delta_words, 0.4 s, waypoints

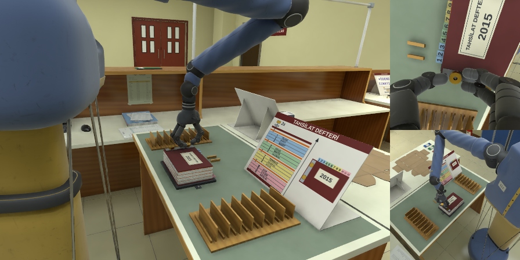R -22 444 1062, 0 100 0, -86 0 -51, 27, tips 0 -26 159, 15 24 160, -15 24 160. Base. Camera 1333, 1 33 94, 100 -3 0

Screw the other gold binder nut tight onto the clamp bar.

R left 1 away 1 ccw 44 open 1t500500500i500500500m500500500 B500500500
